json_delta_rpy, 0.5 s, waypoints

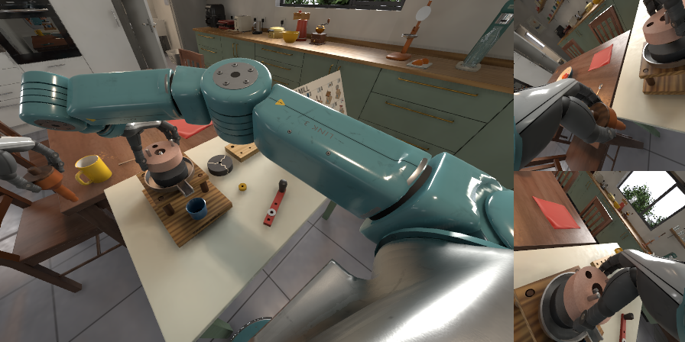R 619 -52 195, 1 -11 -99, 53 -85 10, 93, tips 16 -16 121, 21 92 125, 4 92 127. L 681 197 193, 0 0 -100, -82 57 0, 46, tips 15 -14 125, 21 -74 125, 4 -76 125. Base. Camera 163 -47 493, 57 -41 -71, -59 -81 0

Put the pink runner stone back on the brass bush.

{"right": {"position": {"x": -0.8, "y": 0.6, "z": -30.8}, "rotation": {"roll": 0.1, "pitch": 0.0, "yaw": 0.0}, "grip": 0.81, "thumb": {"thumb_x": -4.6, "thumb_y": 28.0, "thumb_z": 3.0}, "index": {"index_x": -1.4, "index_y": -39.9, "index_z": -7.0}, "middle": {"middle_x": 1.2, "middle_y": -26.1, "middle_z": -3.8}}, "left": {"position": {"x": -0.4, "y": -0.1, "z": 0.7}, "grip": 0.32, "thumb": {"thumb_x": 2.2, "thumb_y": -27.1, "thumb_z": -5.9}, "index": {"index_x": -1.1, "index_y": 17.1, "index_z": -4.0}, "middle": {"middle_x": 0.5, "middle_y": 9.3, "middle_z": -2.4}}}
